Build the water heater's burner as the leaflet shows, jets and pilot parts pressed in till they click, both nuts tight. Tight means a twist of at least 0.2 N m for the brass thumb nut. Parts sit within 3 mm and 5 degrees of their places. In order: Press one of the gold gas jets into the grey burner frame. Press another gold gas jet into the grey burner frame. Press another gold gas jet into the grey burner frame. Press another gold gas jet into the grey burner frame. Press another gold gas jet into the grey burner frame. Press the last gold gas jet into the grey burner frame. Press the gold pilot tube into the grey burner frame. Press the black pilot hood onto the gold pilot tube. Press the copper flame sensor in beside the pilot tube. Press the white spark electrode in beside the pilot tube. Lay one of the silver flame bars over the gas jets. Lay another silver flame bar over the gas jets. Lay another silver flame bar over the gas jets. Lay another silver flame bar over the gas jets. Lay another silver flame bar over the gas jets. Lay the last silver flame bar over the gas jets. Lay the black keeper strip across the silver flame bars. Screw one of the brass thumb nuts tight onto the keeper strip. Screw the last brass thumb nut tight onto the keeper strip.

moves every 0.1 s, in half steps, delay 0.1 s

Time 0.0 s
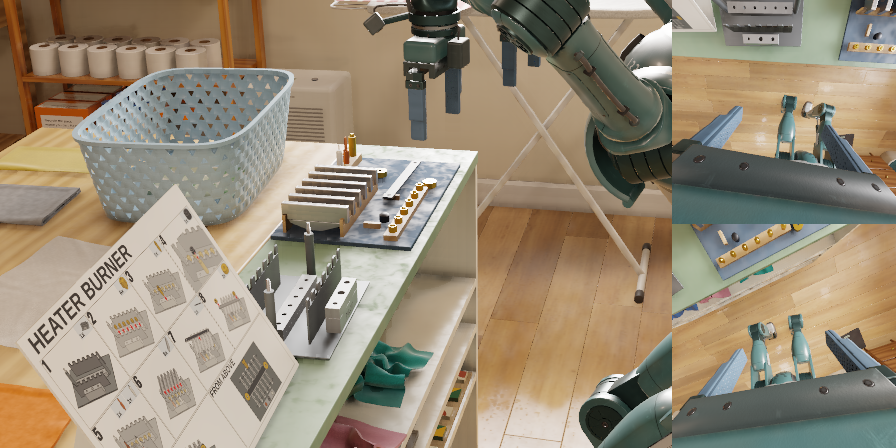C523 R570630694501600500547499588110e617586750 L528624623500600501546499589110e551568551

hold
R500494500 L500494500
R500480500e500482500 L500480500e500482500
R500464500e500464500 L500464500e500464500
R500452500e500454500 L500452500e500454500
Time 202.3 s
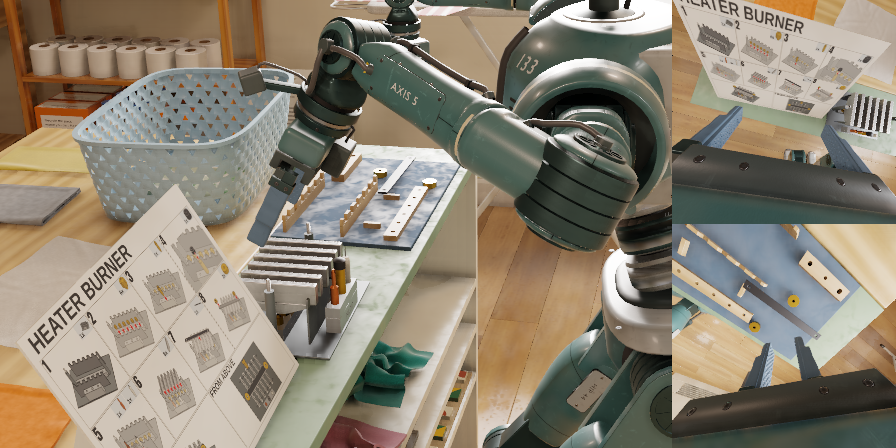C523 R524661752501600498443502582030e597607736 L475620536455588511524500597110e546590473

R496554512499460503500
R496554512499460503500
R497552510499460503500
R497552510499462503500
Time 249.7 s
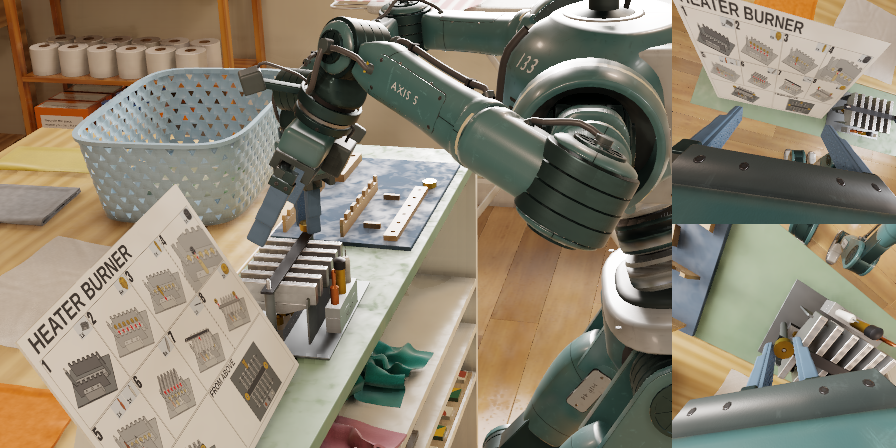C523 R481671644501600500539500408026e523609705 L475620536454588511524500597110e546590473

R500500500500614500500e500502500
R500500500500602500500
R500500500499586498500
R500500500499576498500e500500500
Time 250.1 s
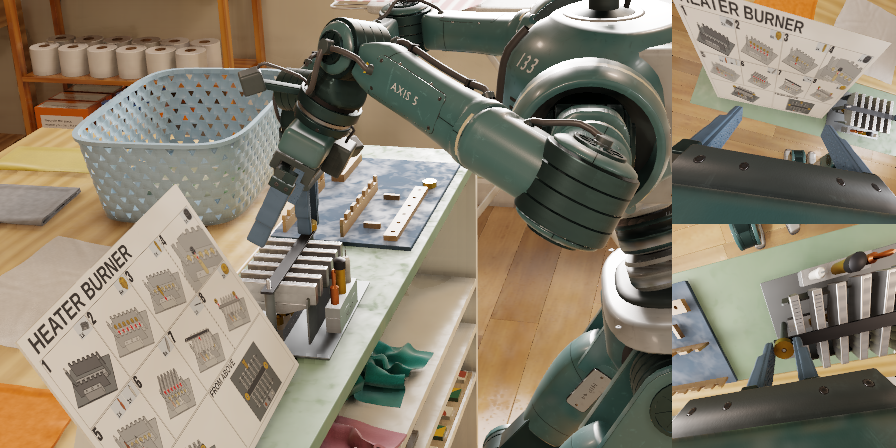C523 R481671644501600500472500404026e523610705 L475620536455588511524500597110e546590473

R500500500499576498500
R500500500500576500500
R500500500500576500500
R501500502500576500500e501494502
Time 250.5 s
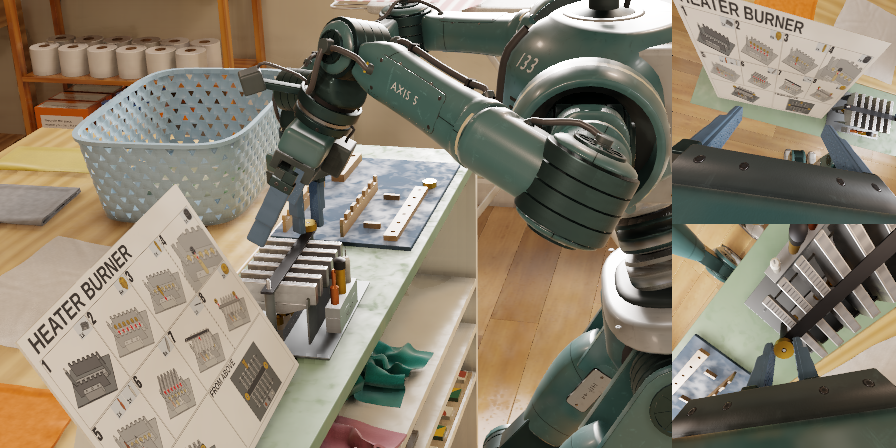C523 R481671644501600500421500438026e523610705 L475620536455588511524500597110e546590473

R501500502499572498500
R501500502499556498500
R500500500500478500500
hold
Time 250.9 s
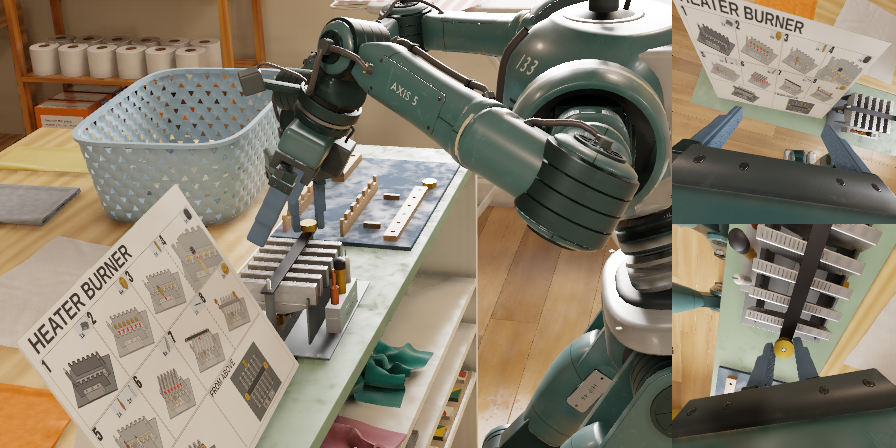C523 R481671644501600499403501475026e523610706 L475620536455588511524500597110e546590473

hold
hold
hold
R502500499501518502500
R502500499500536500500
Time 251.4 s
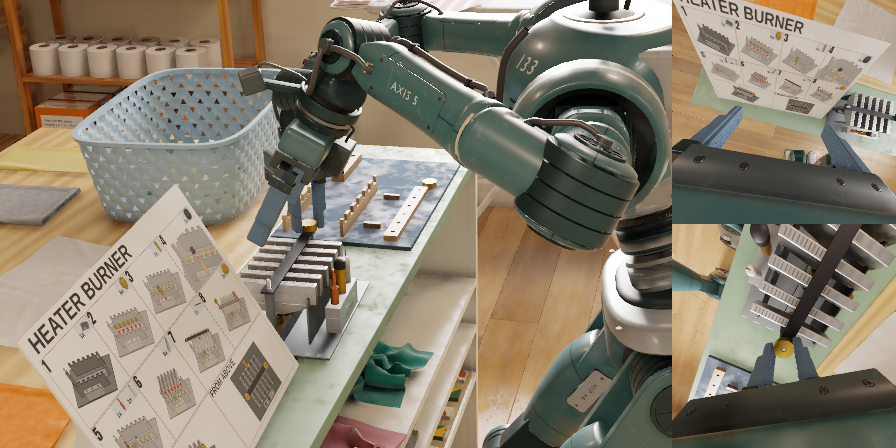C523 R481671644501600500409501458025e523610705 L475620536454588511524500597110e546590473

R500500500500530500500
hold
hold
R500500500500512500500
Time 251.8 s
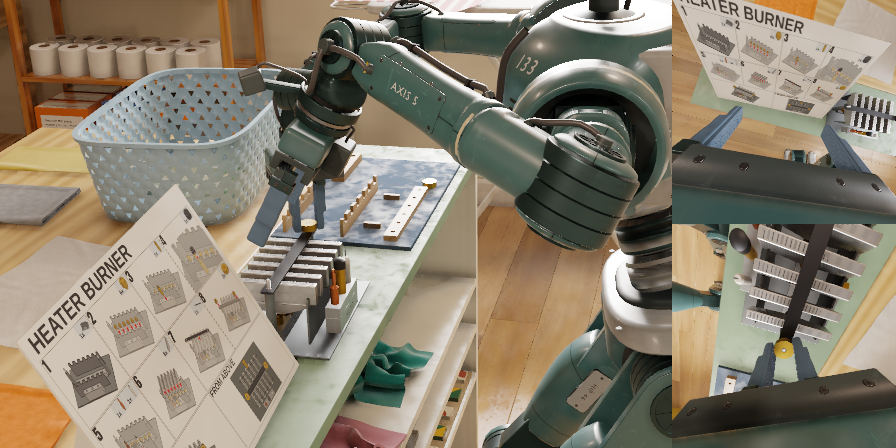C523 R481671644501600500403500474024e523610705 L475620536455588511524500597110e546590473

R500500500500524500500
R500500500500520500500
hold
hold
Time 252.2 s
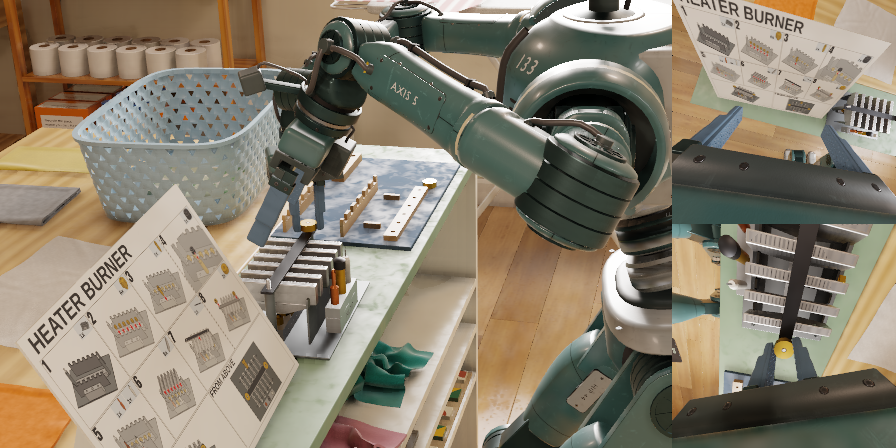C523 R481671644500600500401500484024e523611705 L475620536455588511524500597110e546590473

R500500500500514500500
R500500500500526500500
R500500500500522500500
Re500496500
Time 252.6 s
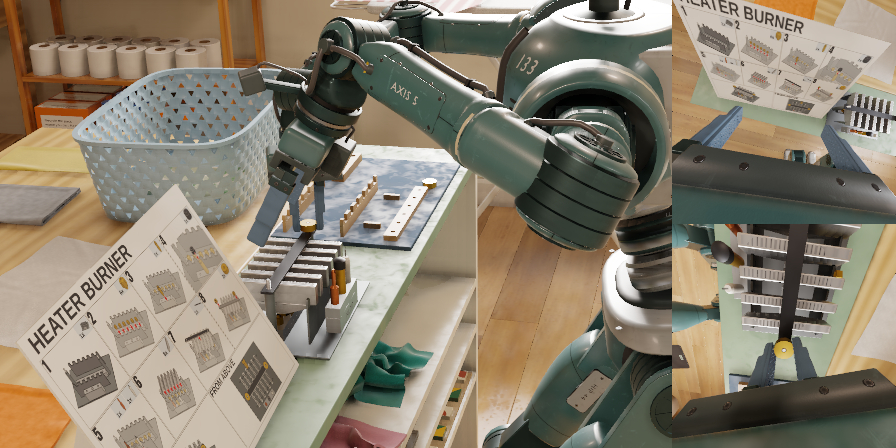C523 R481671644500600500400500494024e523611705 L475620536455588511524500597110e546590473

hold
hold
R500500500500514500500
R500500500500526500500
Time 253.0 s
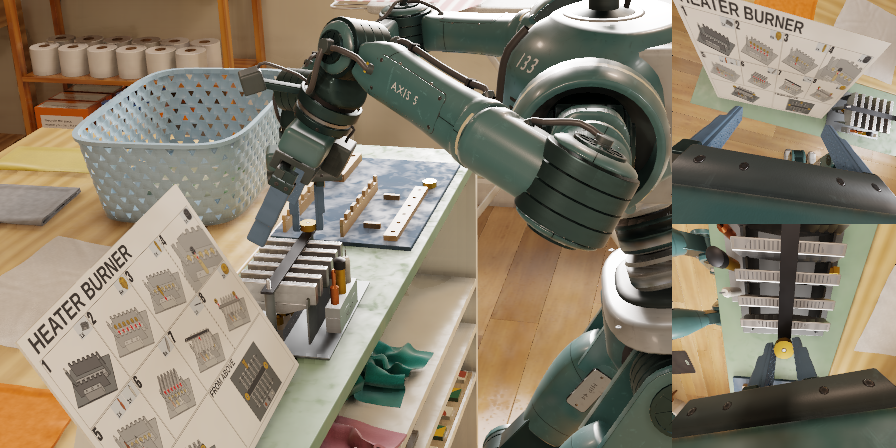C523 R481671644500600500400500498024e523610705 L475620536454588511524500597110e546590473

R500500500500522500500
L500500500
hold
hold
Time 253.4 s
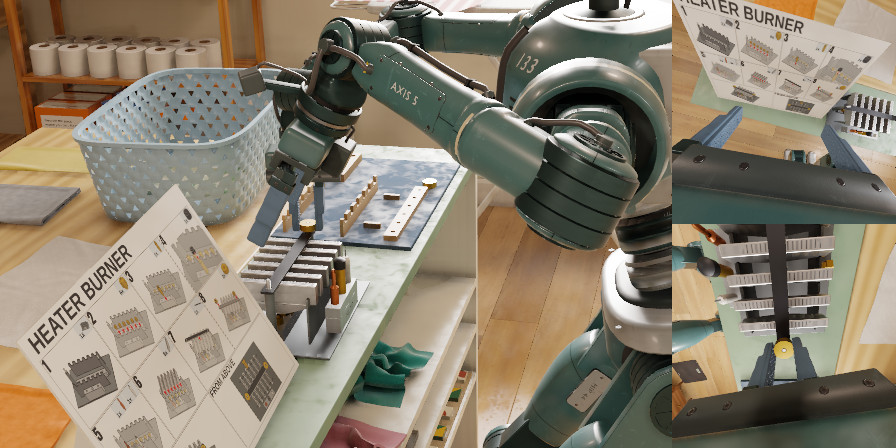C523 R481671644500600500400500509024e523611705 L475620536455588511524500597110e546590473

R500500500500502500512
hold
hold
hold
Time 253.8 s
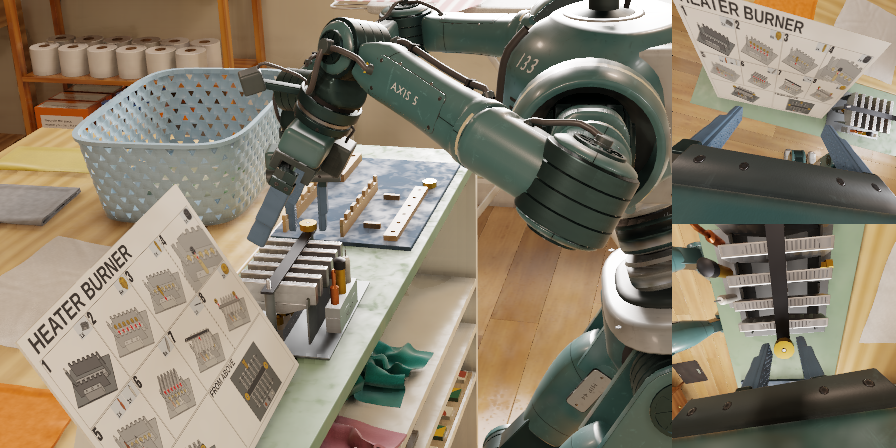C523 R481671644500600500400500510034e523611705 L475620536455588511524500597110e546590473

R500490500
R503472501
R510458516
R523454541498502501500e530474538 Le502500499
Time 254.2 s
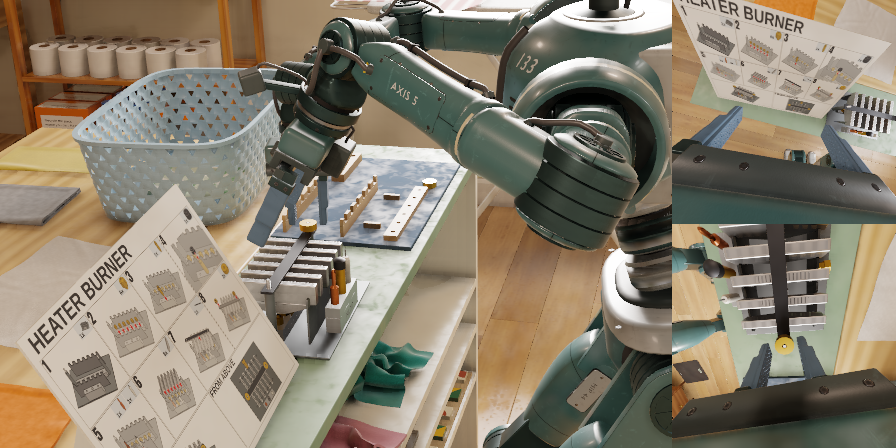C523 R482667644500600500401500510036e523609706 L475620536455588511524500597110e546590473

R538466567e553478560
R546488583500504500500
R551508590501506497500
R552516594501508497500
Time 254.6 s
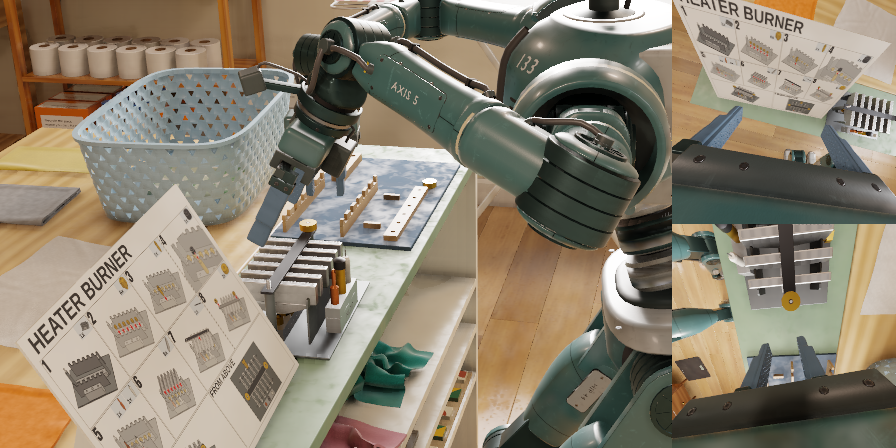C523 R490662659500600500401500513036e533606716 L475620536454588511524500597110e546590473

R554520593500506500500
R554522593500506500500
R554522593500506500500
R552520594501506497500
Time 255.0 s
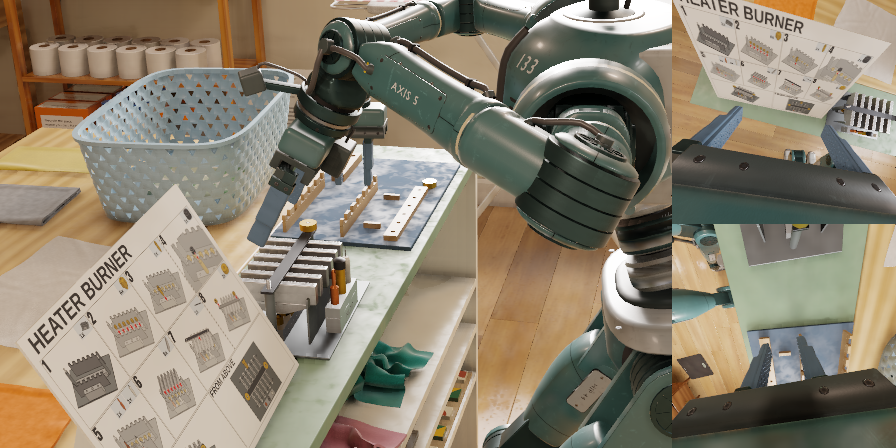C523 R500666675500600499401500517036e552608729 L475620536454588511524500597110e546590473

R554520593501506497500
R554520593502506499500
R554520593500506500500
R554520593500506500500
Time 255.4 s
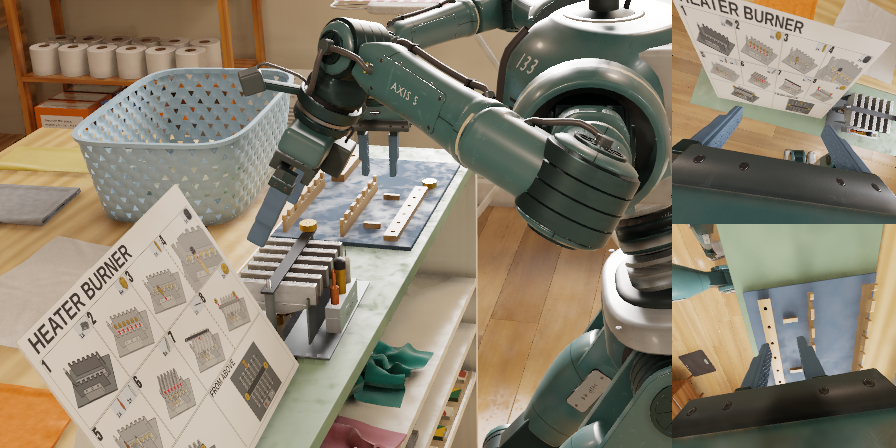C523 R511670694501600499402501521036e573609736 L475620536455588511524500597110e546590473

R554520593502506499500
R554520593502506499500
R551522592502506499500
R554526593499506498500
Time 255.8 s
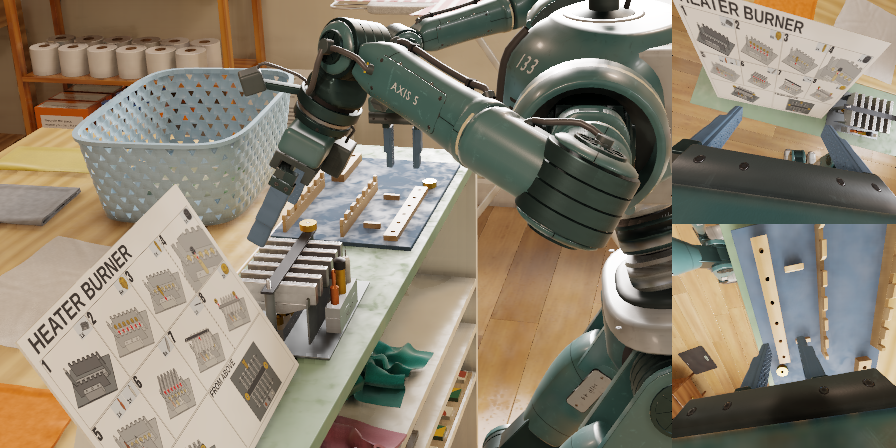C523 R522674713501600499403501525036e592608736 L475620536455588511524500597110e546590473

R550536588499506498500
R545546580500506500500e540498492
R535552558e524502496
R519548531e504504499
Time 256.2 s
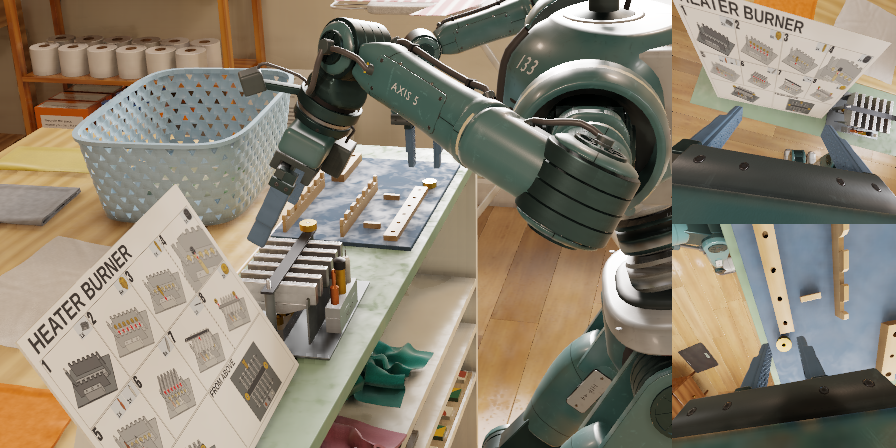C523 R532682731501600498404502529036e603607735 L475620536455588511524500597110e546590473

R507536513502500499500e494502502
Re494500502
hold
hold
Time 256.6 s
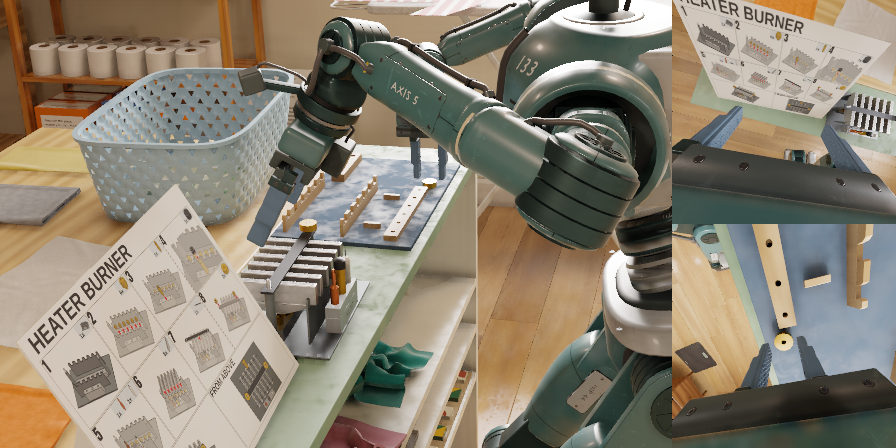C523 R535689736501600499405502530036e604607735 L475620536455588511524500597110e546590473

hold
R499510498500500500504
R501520496
R501524497
R500518500
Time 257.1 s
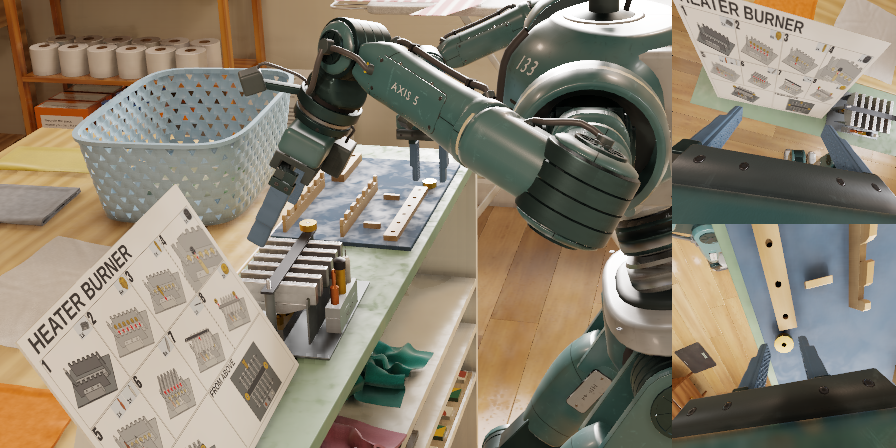C523 R535691735501600499405502530040e603607735 L475620536454588511524500597110e546590473

R500510500
hold
hold
hold
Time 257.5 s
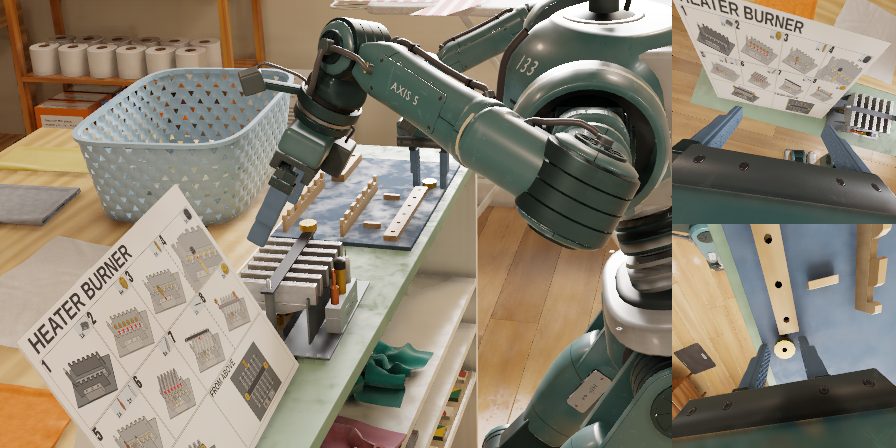C523 R535693735501600499405502530040e602608735 L475620536455588511524500597110e546590473

R500500500500500500460
hold
hold
hold
hold
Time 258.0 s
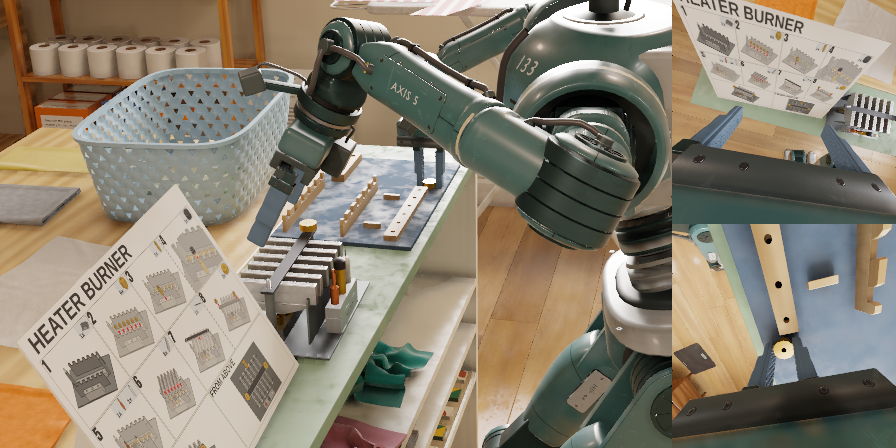C523 R535693735501600499405502530024e602608735 L475620536455588511524500597110e546590473

hold
R499488498
R498464494
R489440476
R476428451
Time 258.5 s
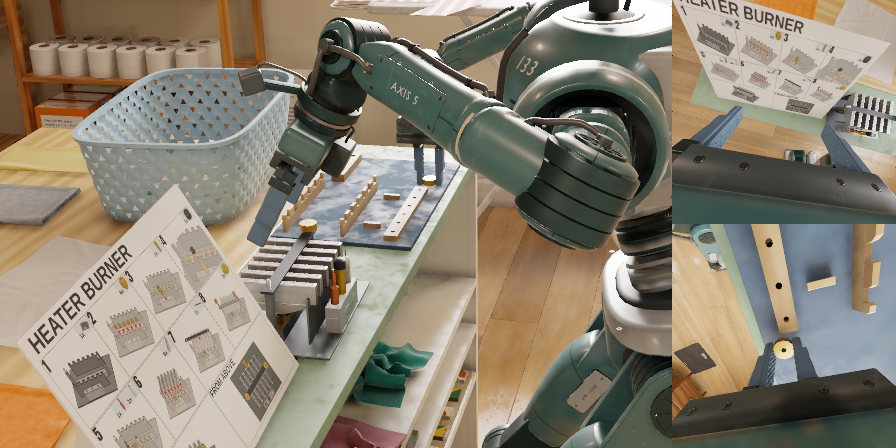C523 R535690735501600499405502530024e603607735 L475620536455588511524500597110e546590473

R463434426
R455450408
R452466400
R451476396498498501500e426506511
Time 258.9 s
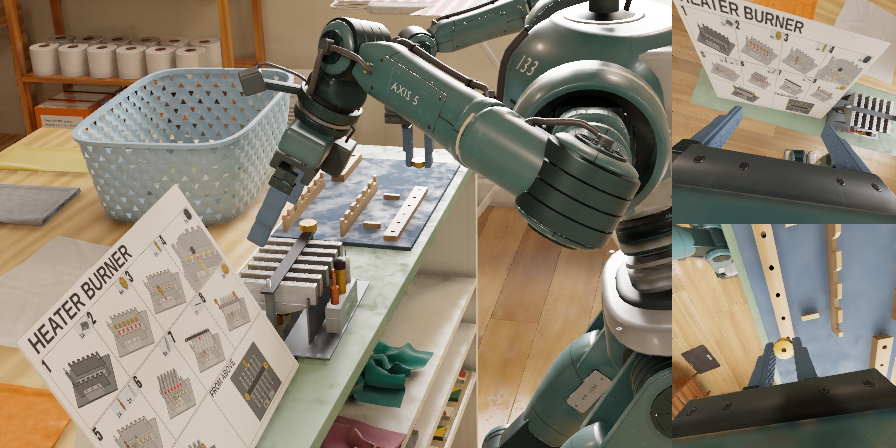C523 R528677721501600499405501530024e599608735 L475620536454588511524500597110e546590473

R450482395e413502507
R450484393e403500500
R450484393e396502494
R450482395e394498487
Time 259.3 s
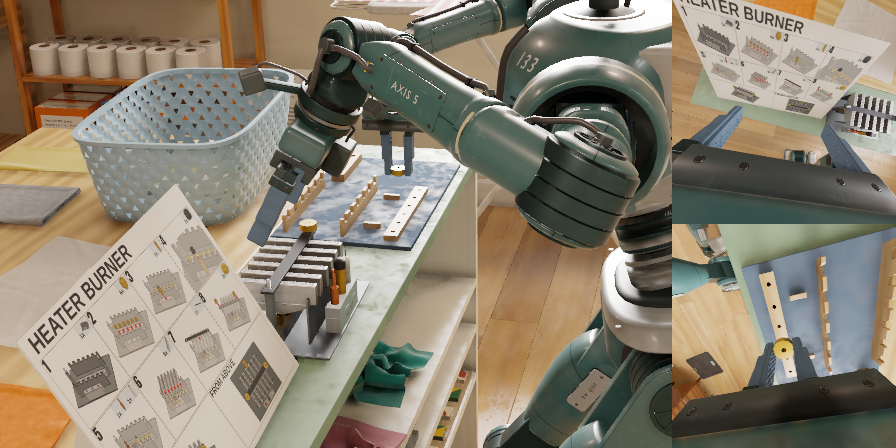C523 R518673699501600499404501529024e582608737 L475620536454588511524500597110e546590473

R450482395498498501500
R450482395
R450484395
R450484395
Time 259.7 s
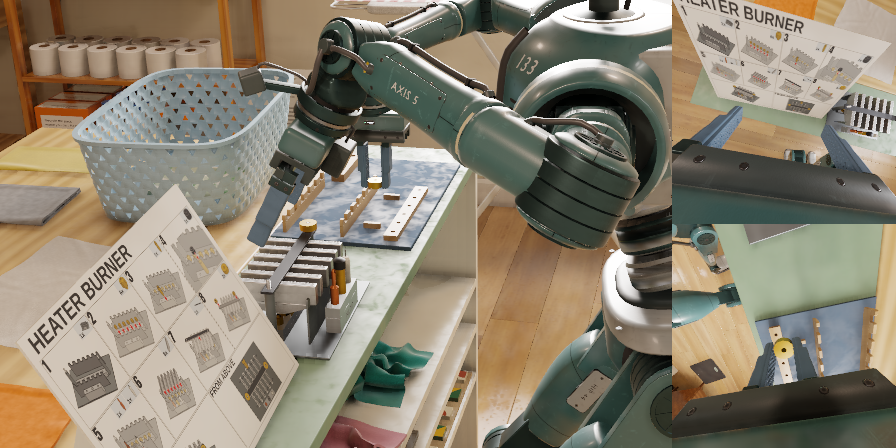C523 R509670681501600499404501528024e559608732 L475620536455588511524500597110e546590473

R450484393
R452484394500498500500
R452482394e407490422
R450482395e416488419
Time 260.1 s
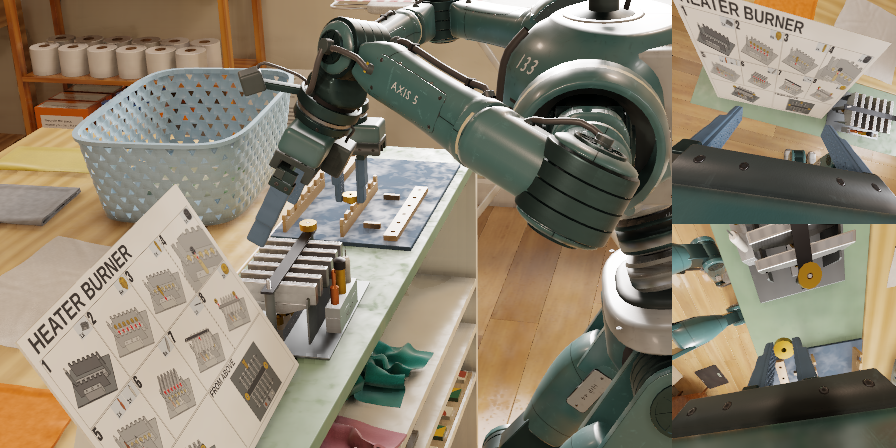C523 R498666659501600500404501528024e536608719 L475620536454588511524500597110e546590473

R451482396498500501500e428488417
R453484396
R453484396498498501500
R452484394
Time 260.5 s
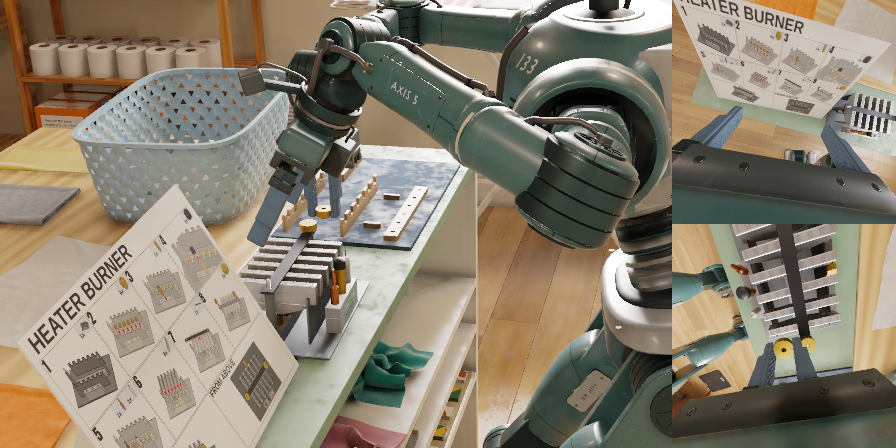C523 R487663635502600500404502527024e520606701 L475620536454588511524500597110e546590473

R451484396
R451486396
R452498398e471496387
R453514402501498502500e483500391
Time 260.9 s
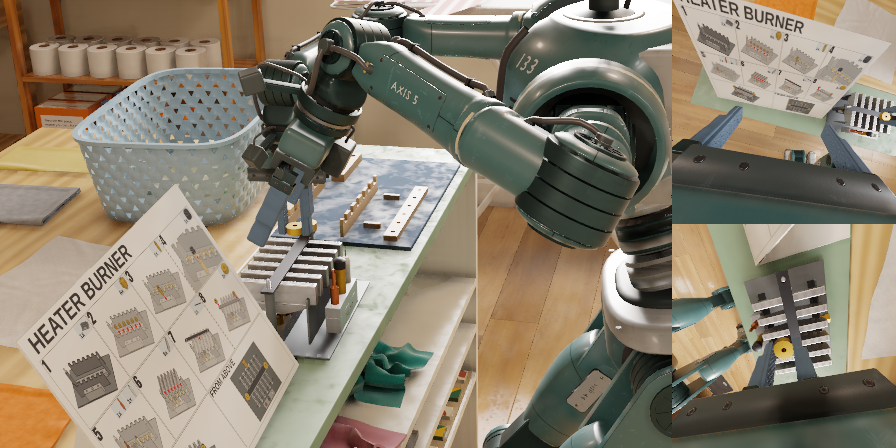C523 R476659613502600500404502527024e510606679 L475620536455588511524500597110e546590473

R463532426
R480544460
R492538488
R496522499
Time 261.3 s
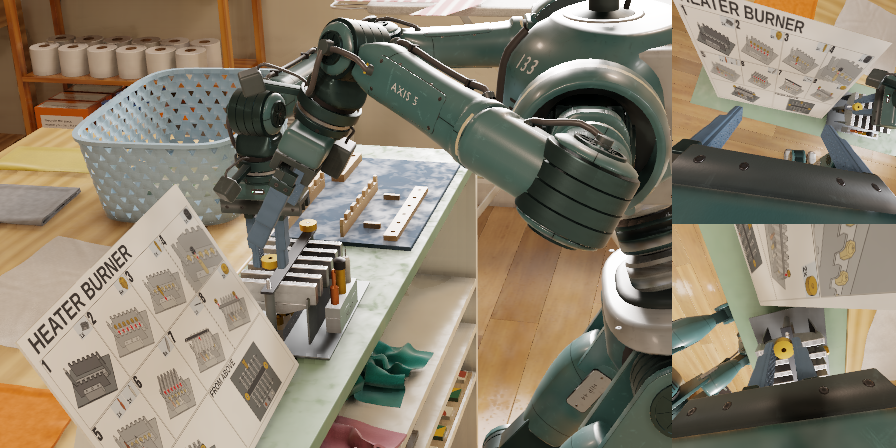C523 R469663597501600500403501526024e508608661 L475620535455588511524500597110e546590473

R498506501
hold
hold
hold
hold
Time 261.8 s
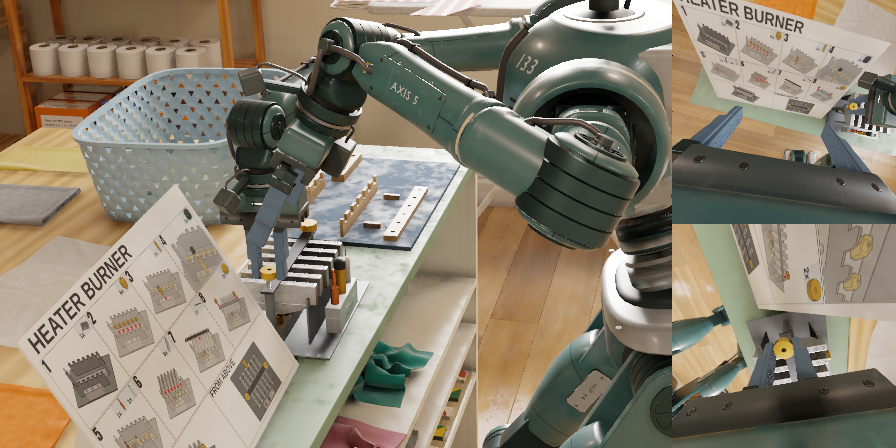C523 R469667597501600500403501526024e508609660 L475620536454588511524500597110e546590473

R497502503
R495504504
R495508504
R498508501
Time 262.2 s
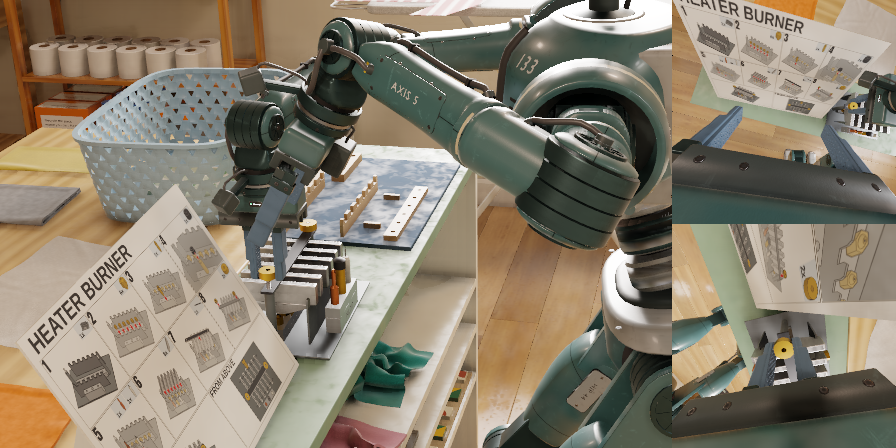C523 R468668597501600500403501526024e508609660 L475620536454588511524500597110e546590473

R500510500
R500510500
R500510500
R500508500
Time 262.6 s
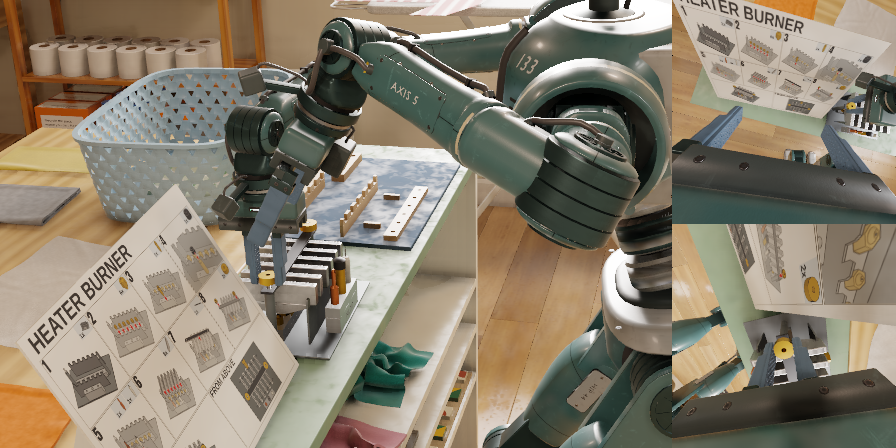C523 R468670597501600500403501526024e508610660 L475620536455588511524500597110e546590473

R501504502
R501504502
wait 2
R501504502500540500500
R501504502500582500500e501502504
R501504502499604498500
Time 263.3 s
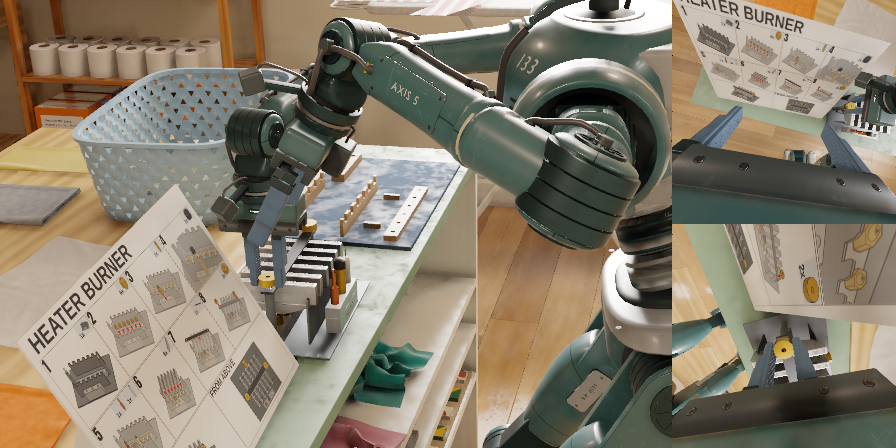C523 R468670597500600500406500534024e508611660 L475620536454588511524500597110e546590473

R501504502499606498500e497498499
R499504503501604497500
R499504503501604497500
R499504503499606498500
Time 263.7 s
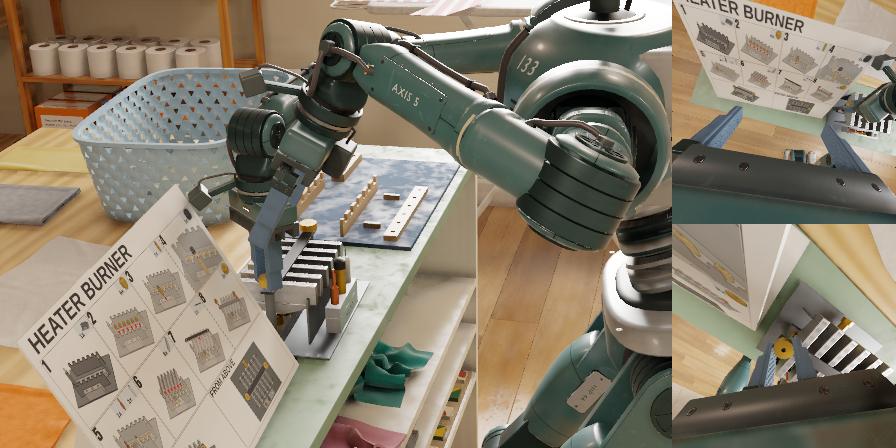C523 R468670597500600500453500588024e508611660 L475620536455588511524500597110e546590473

R499504503499604498500e501500504
R499504503499606498500
R499504503499606498500
R499504503499604498500e501504504
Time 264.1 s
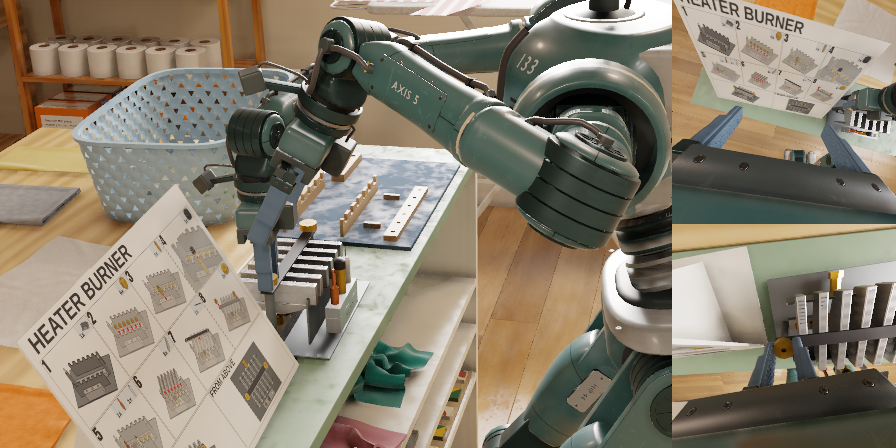C523 R468670597500600500525500597024e508611660 L475619535454588511524500597110e546590473

R499504504499604498500
R499504504499606498500e498498501
R499504504499606498500
R499504504501606497500
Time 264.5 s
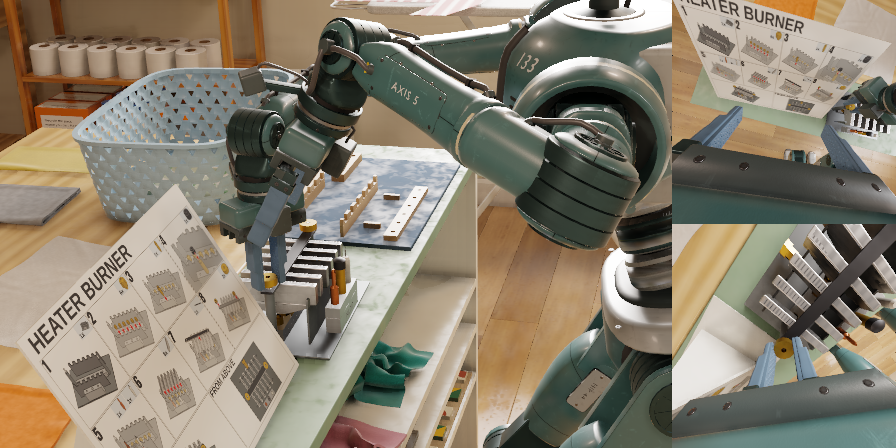C523 R468670597500600500584500555024e508611660 L475620536455588511524500597110e546590473

R499504504501598497500
R499504504501564497500
hold
R501504504499506498500
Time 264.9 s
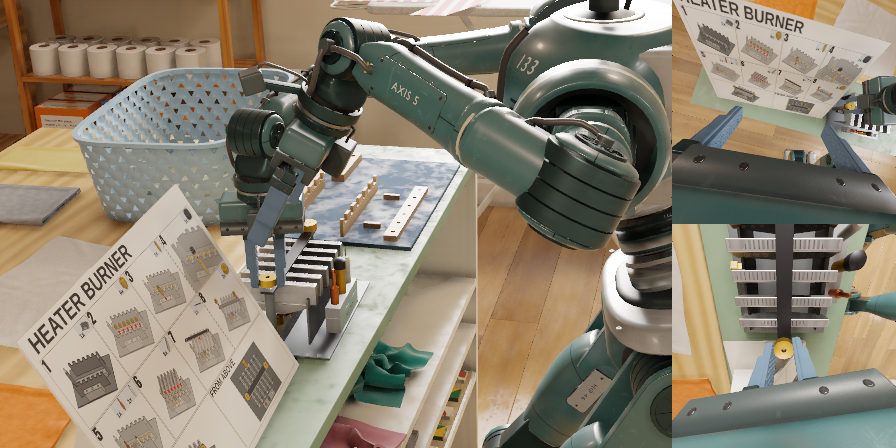C523 R468671597500600500600500497024e508612660 L475620536454588511524500597110e546590473

hold
hold
R500500500500500500500
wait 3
R501502502502486499510
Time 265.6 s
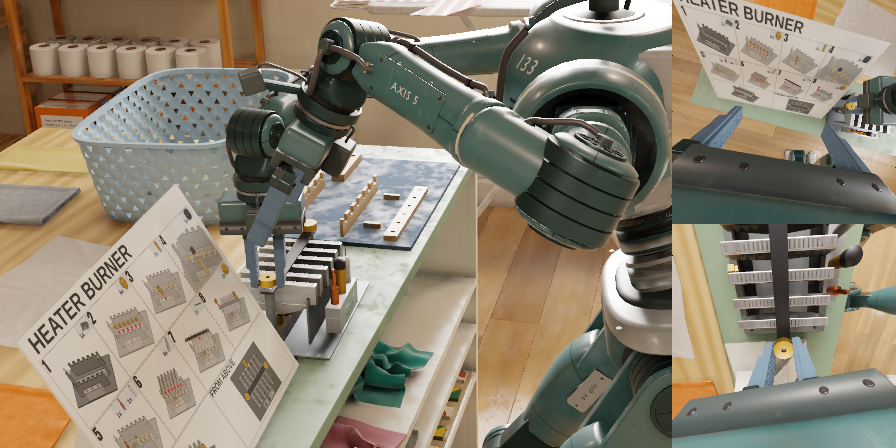C523 R468671597500600500600500492024e508612660 L475620536455588511524500597110e546590473

R501504502502466499508
R501504504500432500500
R499504503500404500500
R499504503500390500500e499494498
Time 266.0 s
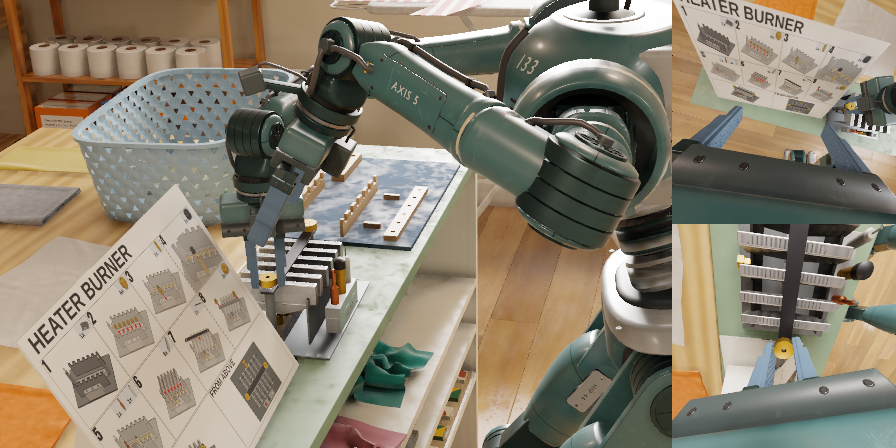C523 R468671597500600500599500517024e508612660 L475620536454588511524500597110e546590473

R500502500501388502500
R500498500499386503500
R502500499498386501500
R500500500500388500500
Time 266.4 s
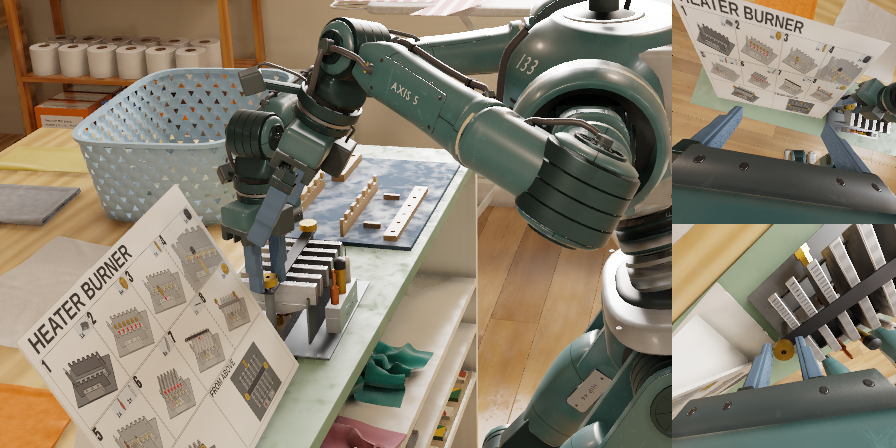C523 R468671597500600500565500576032e508612660 L475620536455588511524500597110e546590473

R500500500501388502500e499496498
R500500500501386502500
R500500500501386502500
R500500500500388500500e499494498
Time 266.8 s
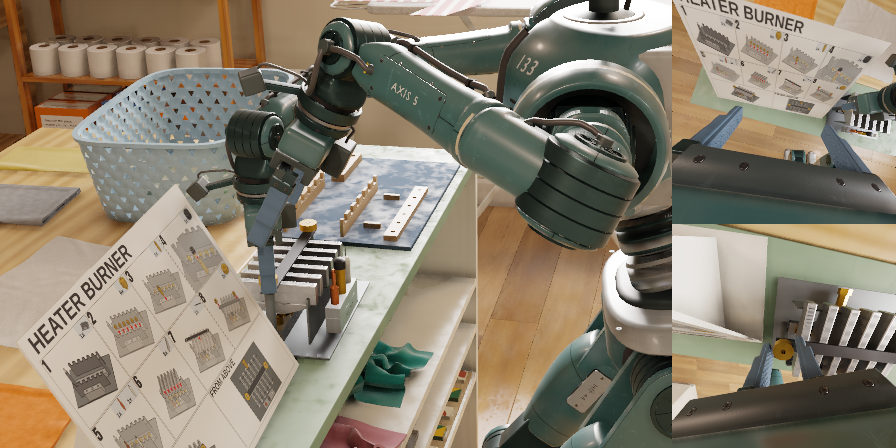C523 R468671597500600500490500599032e508612660 L475620536455588511524500597110e546590473

R500500500498388501500
R500498500498388501500
R500498500501388502500
R500500500501388502500e499494496
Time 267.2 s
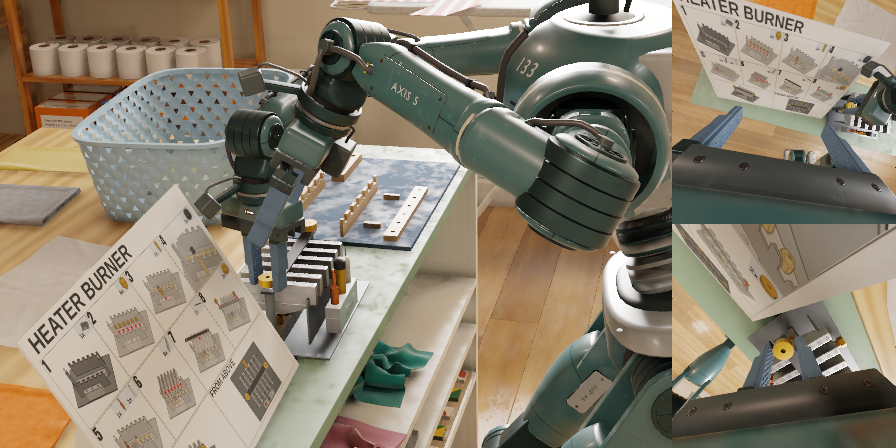C523 R468671597501600499415501552032e508612660 L475620536455588511524500597110e546590473

R500502500501388502500
R500500500499388503500
R500500500498388501500
R500500500500388500500e502498499
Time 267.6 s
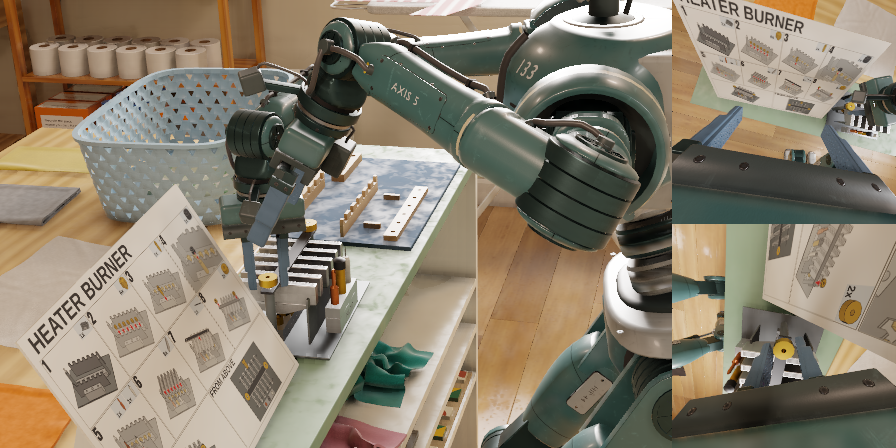C523 R468671597500600500403500475032e508611660 L475620536454588511524500597110e547590473

R500500500501388502500
R500500500501388502500
R500504500500394500500
R497500499498432501500
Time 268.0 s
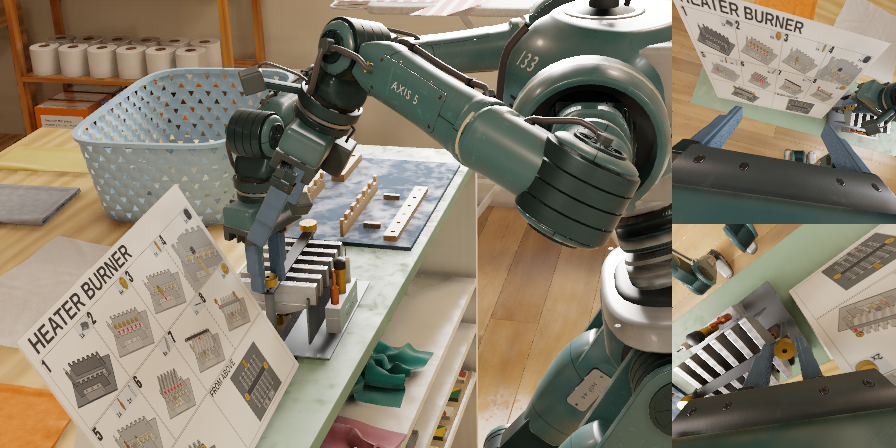C523 R468671597501600500451501413032e508611660 L475620536454588511524500597110e546590473

R500500500498472501500
hold
hold
R500500500502548499468e499492498
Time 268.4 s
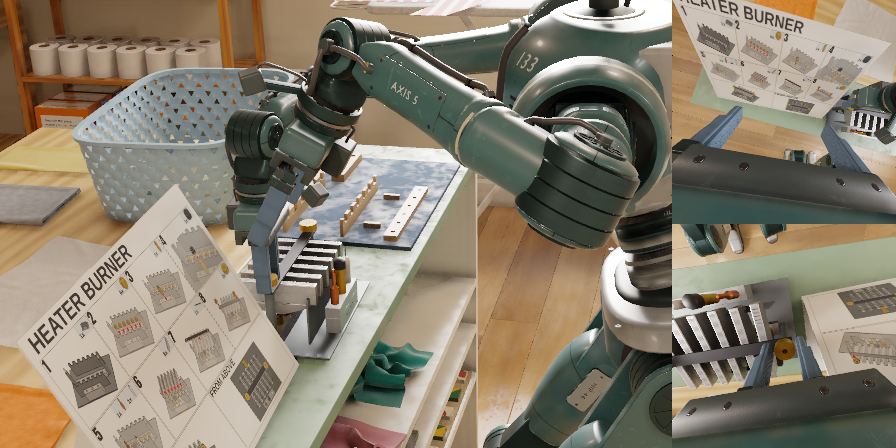C523 R468671597501600499480500402032e508612660 L475620536454588511524500597110e546590473

R500498500502594499500
R500498500502616499500
R501498502500616500500e498498501
R501498502499616498500
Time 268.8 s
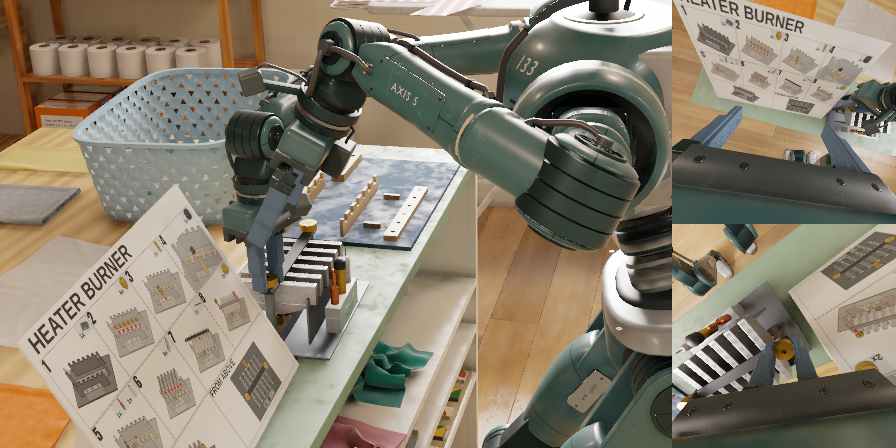C523 R468671597501600500434501425024e508612660 L475620535455588511524500597110e546590473

R501498502499616498500
R501498502499616498500
R501498502501616497500e502498499
R501498502501616497500
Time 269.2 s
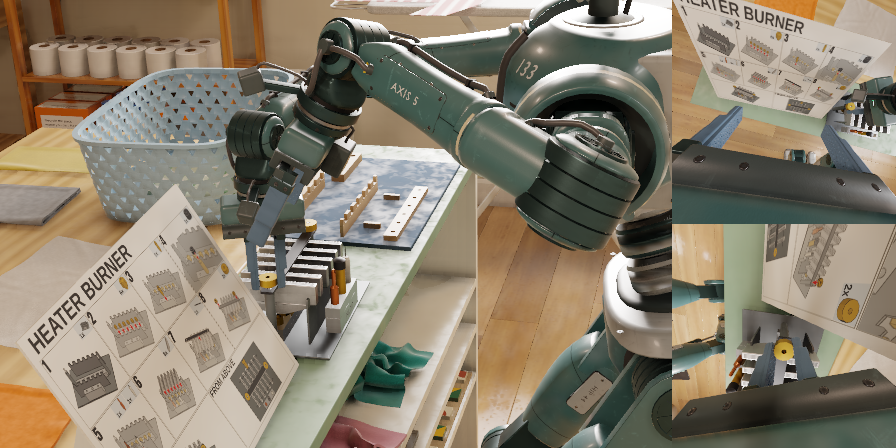C523 R468671597500600500400500499024e508612660 L475620536455588511524500597110e547590473

R501498502501618497500e502494499
R501498502499618498500
R501498502499618496500
R501498502499618496500e498500501
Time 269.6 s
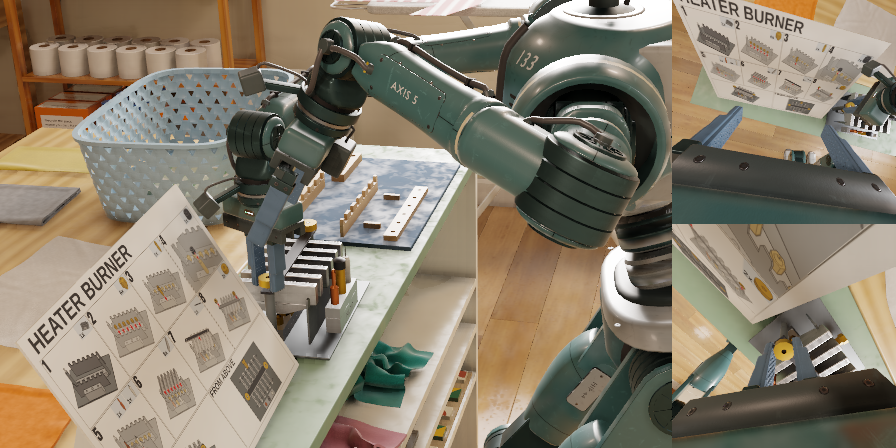C523 R468671597500600500432500573024e508612660 L475620536454588511524500597110e546589473

R501498502499616496500
R501498502499616498500
R501498502499616498500e501500502
R501498502499618498500
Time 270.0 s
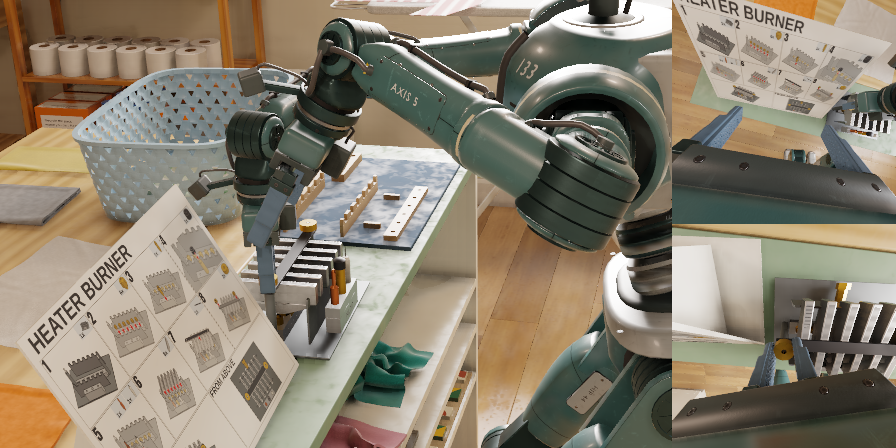C523 R468671597500600500508500600024e508612660 L475620536455588511524500597110e547590473

R501498502499618498500e501498502
R501498502499618498500
R501498502499616498500
R501498502499616498500e501500502
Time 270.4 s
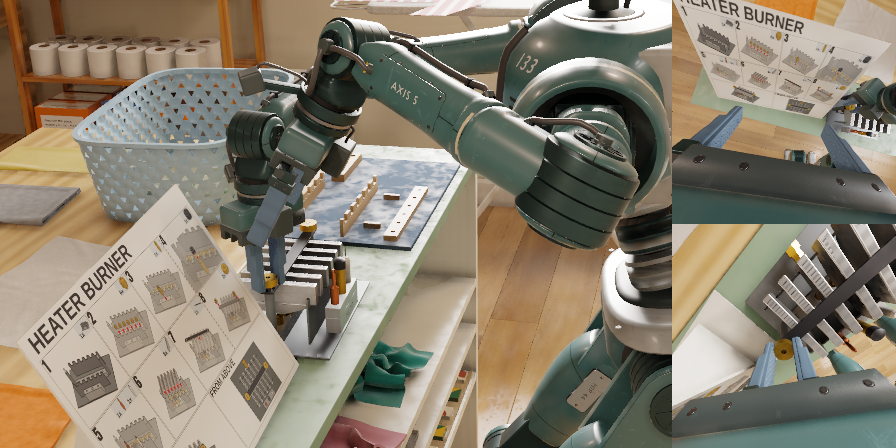C523 R468671597500600500580500560024e508612660 L475620536454588511524500597110e546590473

R501498502499608498500
R501498502499572498500
hold
hold
